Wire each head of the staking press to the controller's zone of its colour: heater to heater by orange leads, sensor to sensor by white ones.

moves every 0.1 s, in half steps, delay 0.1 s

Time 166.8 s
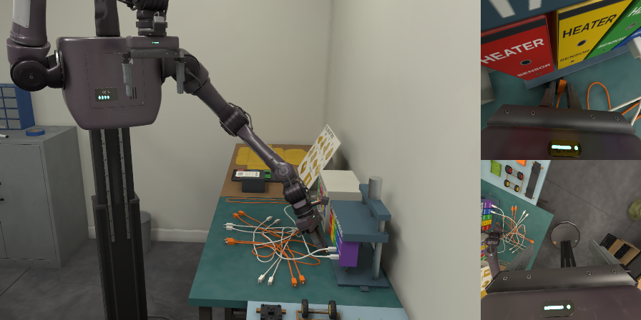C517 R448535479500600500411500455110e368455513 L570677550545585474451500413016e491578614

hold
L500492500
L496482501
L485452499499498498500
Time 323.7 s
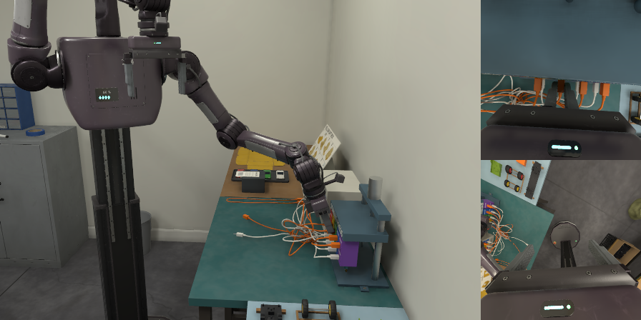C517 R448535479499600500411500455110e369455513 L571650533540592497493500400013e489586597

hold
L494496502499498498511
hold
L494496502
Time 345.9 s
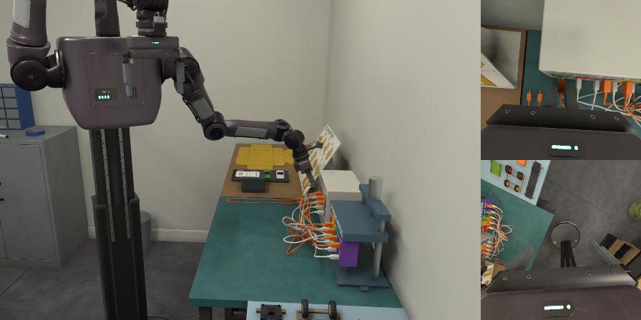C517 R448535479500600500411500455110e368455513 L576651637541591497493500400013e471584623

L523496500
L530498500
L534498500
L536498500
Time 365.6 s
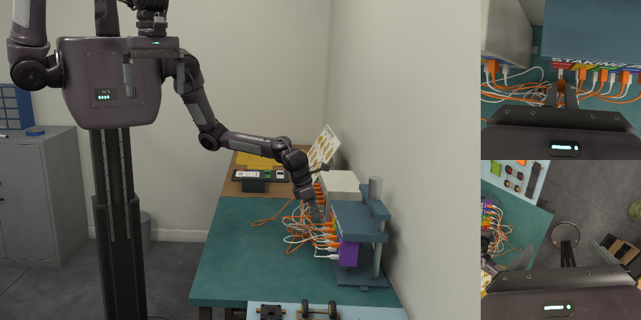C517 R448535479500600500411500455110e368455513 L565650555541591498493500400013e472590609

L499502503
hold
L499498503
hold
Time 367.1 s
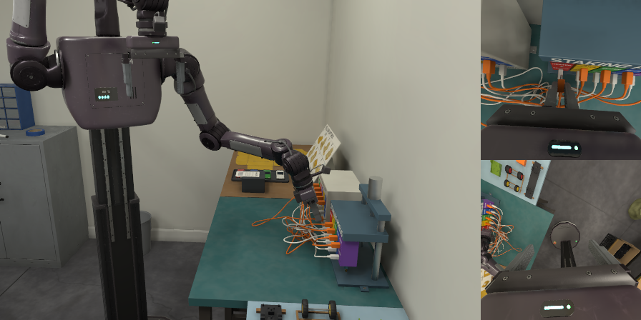C517 R448535479500600500411500455110e368455513 L566651556541591497493500400013e472590609

L507498502
L509496501499500498500
L511498500
L509498501
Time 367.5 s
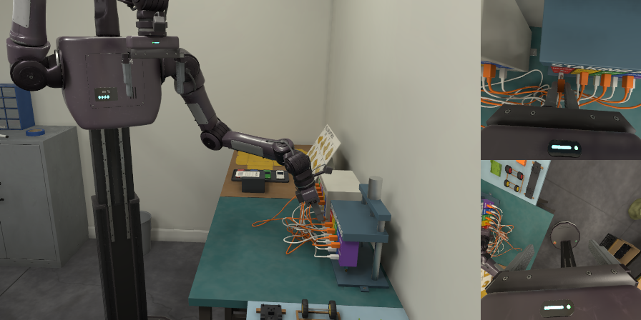C517 R448535479500600500411500455110e368455513 L568651556542591497493500400013e474590609

L511496500
L515496501
L515498501
L519498499
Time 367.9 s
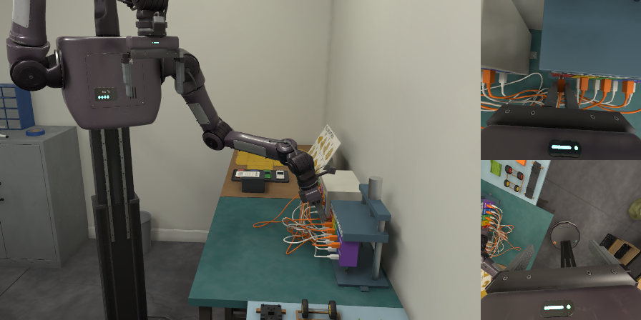C517 R447535479500600500411500455110e368455513 L571651556541591497493500400013e476589607

L527498499
L534498500
L532500499
L533500498e525490497
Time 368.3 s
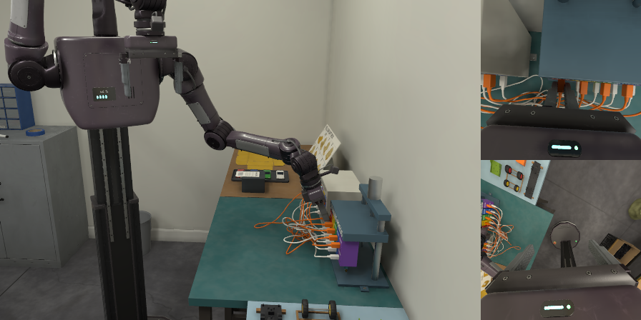C517 R447535479500600500411500455110e369455513 L573651556540592498493501400013e478589605

hold
hold
L525500499
L515500501
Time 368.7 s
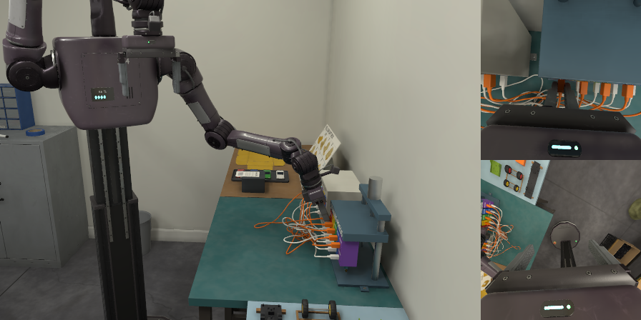C517 R446534479500600500411500455110e369455513 L573651556540592498493501400013e480589605

L504500501
L496500501
L496500501
L496498501
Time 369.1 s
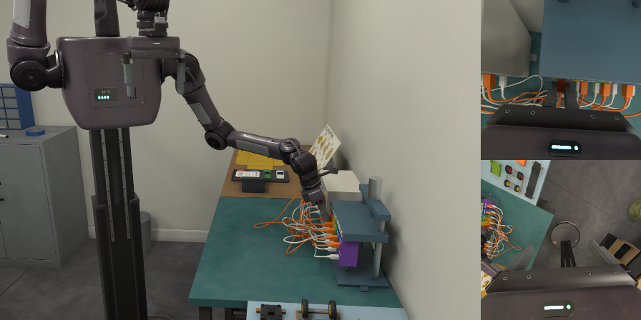C517 R448535479500600500411500455110e369455513 L573651556542591497493500400013e478589607

hold
hold
hold
hold
hold
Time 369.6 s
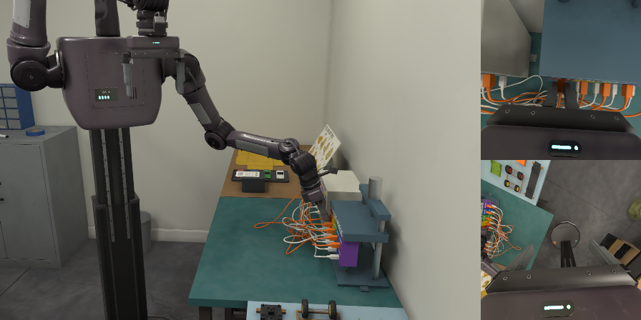C517 R448535479500600500411500455110e368455513 L573651556542591497493500400013e477589607

L494500500
hold
hold
L494500500501500502517
hold
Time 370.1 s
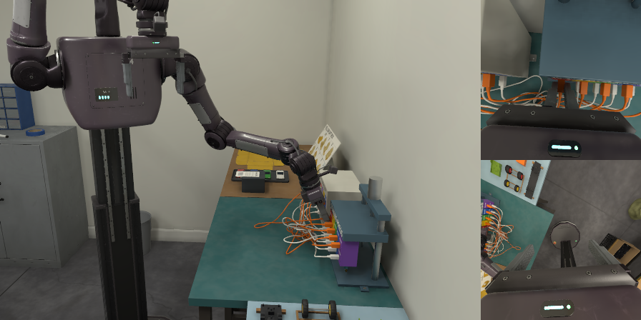C517 R448535479500600500411500455110e368455513 L573651556542591497493500400013e477589608

hold
hold
hold
hold
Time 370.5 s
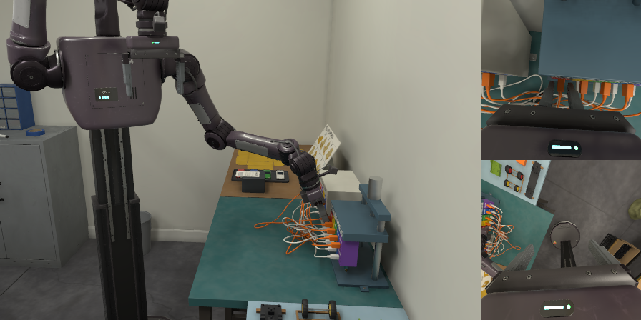C517 R448535479500600500411500455110e368455513 L572652556542591497493500400030e477589607

L496494501
L492488503
L475476503
L454458502
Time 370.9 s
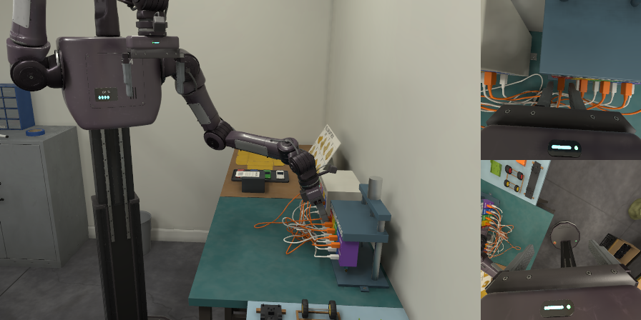C517 R448535479500600500411500455110e368455513 L571650556542591497493500400030e477589607

L432448506499500498500
L413448513499500496500
L402450519501500496500
L402452523501500496500
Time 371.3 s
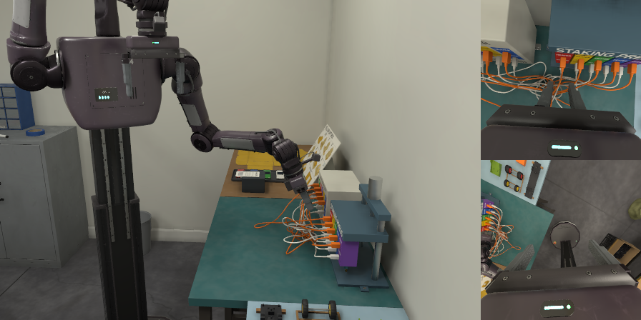C517 R447535479500600500411500455110e368455513 L553638558544590497493500400030e459593612

L411454524500500494500
L422454524500500494500e433484537
L435456521500500494500e445482531
L445464518501500496500
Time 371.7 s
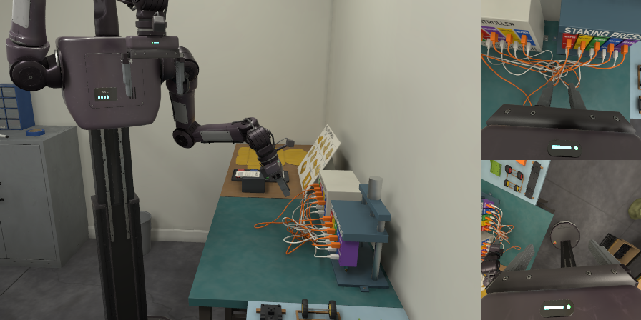C517 R448535479500600500411500455110e369455513 L537629563548588497493500400030e446591619

L458474513501500496500
L473484508
L484492504
hold
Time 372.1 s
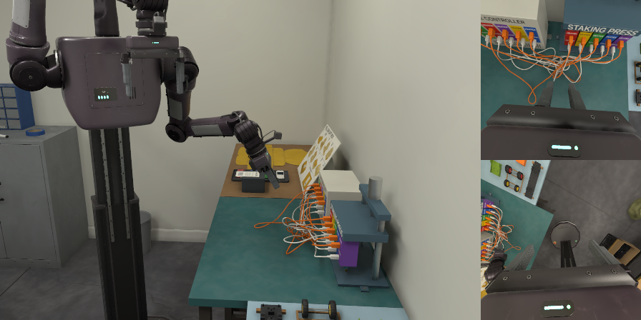C517 R448535479500600500411500455110e369455513 L530624566550586497493500400030e438587624

hold
hold
hold
hold
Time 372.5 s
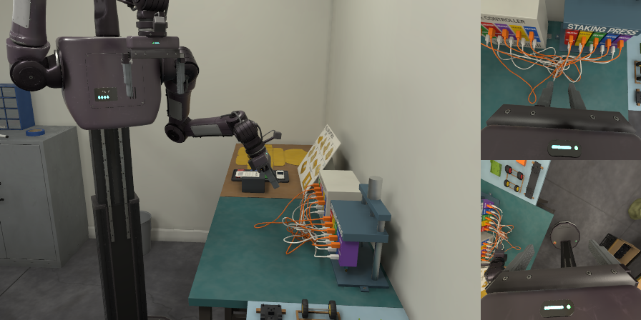C517 R448535479500600500411500455110e369455513 L530624566550587497493500400030e437587624

hold
hold
hold
hold
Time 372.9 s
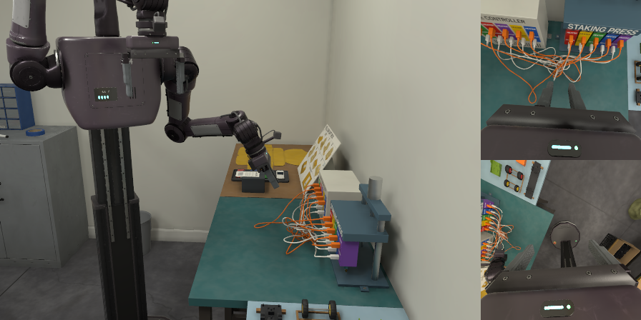C517 R448535479500600500411500455110e369455513 L530624566550587497493500400030e437587624

hold
hold
hold
hold
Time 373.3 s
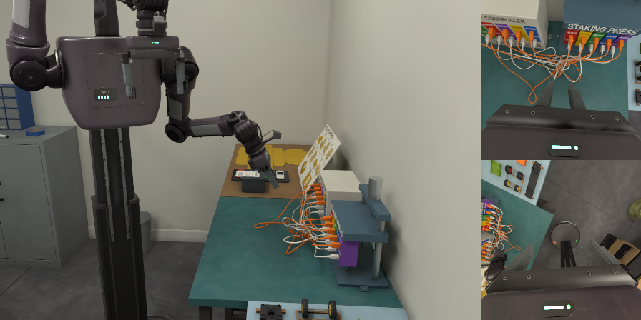C517 R448535479500600500411500455110e369455513 L530624566550587497493500400030e437587624

done
